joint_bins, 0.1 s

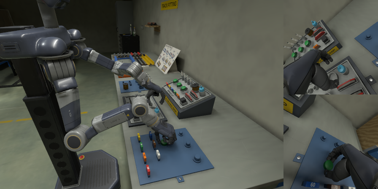R joints 65 25 -52 99 17 -76 7, 498 -365 15, 0 0 -100, 97 -26 0, 28, tips 15 23 125, 24 65 126, 7 66 126, -10 40 66, -21 39 60. L joints -13 63 -64 71 20 -91 70, 521 -133 93, 0 0 -100, -100 0 0, 58, tips 15 -10 124, 24 -84 125, 6 -83 125, -10 -41 62, -22 -40 57. Torso joints 600. Base. Camera 286 -843 544, 19 86 -47, 98 -22 -1

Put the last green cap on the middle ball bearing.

126 131 129 130 129 124 130 28 128 134 126 128 126 127 128 126 127 128 129 126 128 128 127 139 123 127 143 126 123 125 156 128 128 128 128 128 128 128 128 128 128 128 128 128 128 128 128 128 128 128
